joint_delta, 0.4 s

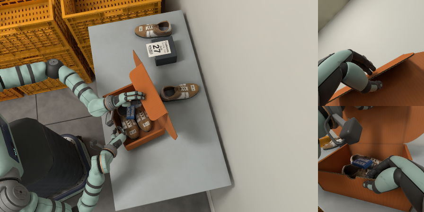R joints 32 33 -8 122 70 -82 85, 529 -118 89, 7 76 -65, 100 -9 0, 0, tips 13 35 104, 18 44 105, 4 45 105. L joints 80 21 -61 83 -30 -66 125, 675 -94 252, 91 -36 -21, -24 -4 -97, 25, tips 13 -20 104, 18 -58 105, 4 -58 106. Torso joints 163. Base. Camera 586 -448 1266, 13 28 -95, 90 -44 0

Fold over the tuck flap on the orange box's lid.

R500500500500501500500500t503518491i499488495m500492496 L504501504503512501490497t500500500i501500500m500507498 B500500500
